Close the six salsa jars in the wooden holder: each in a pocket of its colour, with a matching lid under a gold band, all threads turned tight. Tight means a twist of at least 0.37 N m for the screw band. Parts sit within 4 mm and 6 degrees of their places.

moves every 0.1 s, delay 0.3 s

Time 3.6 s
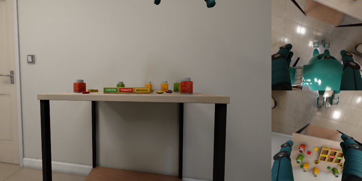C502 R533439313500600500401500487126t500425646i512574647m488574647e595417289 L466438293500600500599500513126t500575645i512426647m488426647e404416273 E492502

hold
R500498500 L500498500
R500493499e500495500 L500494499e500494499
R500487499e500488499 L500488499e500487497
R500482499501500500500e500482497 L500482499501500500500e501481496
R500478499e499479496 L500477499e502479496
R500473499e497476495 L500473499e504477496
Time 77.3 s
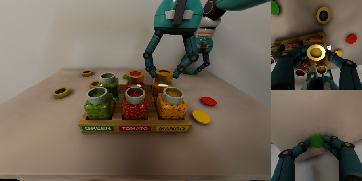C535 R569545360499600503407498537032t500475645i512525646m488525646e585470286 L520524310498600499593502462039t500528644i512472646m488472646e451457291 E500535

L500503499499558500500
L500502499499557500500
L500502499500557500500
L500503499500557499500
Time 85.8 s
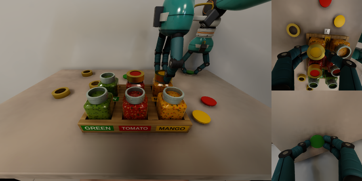C535 R569544360499600503407498537032t500475645i512525646m488525646e586470286 L519525310500600500491500400039t500528645i512472646m488472646e448461291 E500535

L500500501500510500500
L500500501500510500500
L500500501500511500500
L500500501500511500500
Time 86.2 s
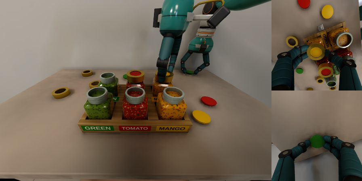C535 R569544360499600503407498537032t500475645i512525646m488525646e586470286 L519525309500600500454500411039t500528645i512472646m488472646e448461291 E500535

L500500501500511500500
L501500501500511500500
R500500500 L500500500500500500500
hold
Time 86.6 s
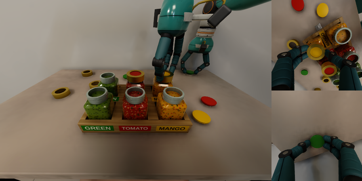C535 R569544360499600503407498537032t500475645i512525646m488525646e586470286 L519525310500600500442500419039t500528645i512472646m488472646e447461291 E500535

Rt500509498i500490497
hold
hold
L500500501500500500500t500469487m500525491
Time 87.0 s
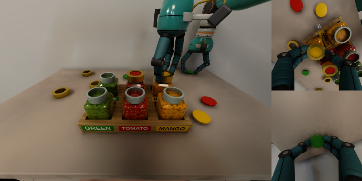C535 R569544359499600503407498537032t500475645i512525646m488525646e586470286 L519525309500600500440501420039t500528645i512472646m488472646e447461291 E500535

Rt500509498i500492498m500494499 L500500501500492500500t500484495i500513497m500513497
Rt500508498 L500500500500485500500t500501500i500500501m500500501
Ri500493498m500495499 L500500500500489500500t500502500i500498500m500499500
Rt500507498i500494498 L500500500500496500500t500502500i500497500m500498500
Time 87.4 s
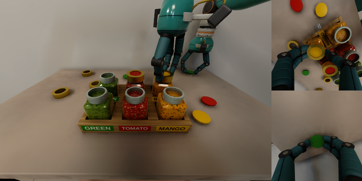C535 R569544359499600503407498537033t500474645i512524646m488524646e586470286 L519525309500600500441501420039t500528645i512472646m488472646e447461291 E500535

Rm500496499 L500499500t500502500i500496500m500496500
R499500500t500506499i500494499 L500497500t500508500i500491500m500491500
R493491497 L500491500t500514500i500488500m500487500
R485482492t500507498m500495499 L499485501499498500500t500511500
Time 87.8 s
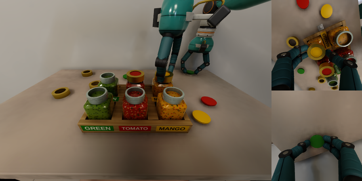C535 R569544359499600503407498537033t500474645i512524646m488524646e586470286 L519525310500600501453501412045t500531645i512470646m488470647e447461291 E500535

R473478485t500507498m500496499 L493477504499487500500
R461481479t500506499i500495499m500497500 L483474509500474500500
R455482476t500504499i500496499 L470483518500463500500
R454484475i500497499m500498499e497483500 L459498525500457500500
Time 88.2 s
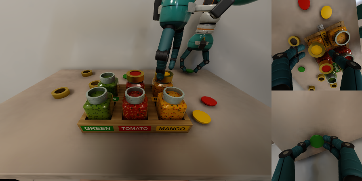C535 R566540358499600503407498537033t500474646i512524646m488524646e588467285 L519521310500600500454501411067t500543645i512459646m488459647e447459291 E500535

R454486476t500503499i500498499m500499499e492483502 L454508529499453500500
R455486476i500499500 L455511528500453500500
R454486475i500498500 L455514528500452501500
R455485476500500500500t500506498i500495499m500496499 L456512528500453501500
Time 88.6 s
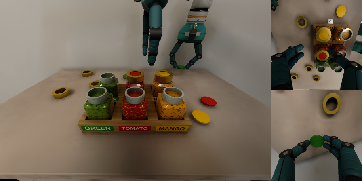C535 R548532348499600504407498537034t500474646i512525646m488524647e589459285 L507514317500600500504500400071t500544645i512457646m488456647e437455291 E500535

R454485476t500509498i500493498m500494499 L454513528500452500500
R454485476e477488505 L454513528500453500500
R453485475m500494499e474487504 L454513528500452500500
R455486475t500507498i500494499m500495499e472489503 L456512527500453500500
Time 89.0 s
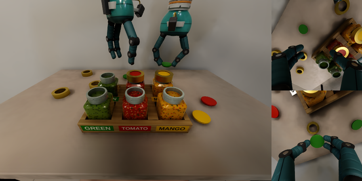C535 R528526337499600504407498537034t500474645i512525646m488525646e583454286 L487519329500600500569500428071t500544645i512457646m488456647e425457290 E500535

R454485475t500505498i500496499m500497499 L455512528500453501500
R454486476t500503499i500497500m500498500 L455513528500453501500
R454489476t500502499i500498500m500499500 L456514527500453501500
R456493476t500504499i500497499m500498500 L457514526501454501500
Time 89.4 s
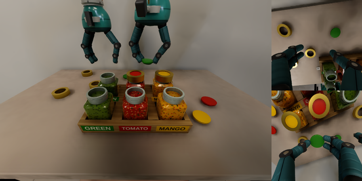C535 R507519326499600504407498537032t500475645i512525646m488524646e573449288 L467525342501600500600499491071t500544645i512457646m488456647e417460288 E500535

R467505482t500505499i500496499m500497499 L467515521501462501500
R480514490t500506499i500495499m500496499e482505501 L477515514500471500500
R491513496 L488510508500483500500
R497505498 L495504504501493501500
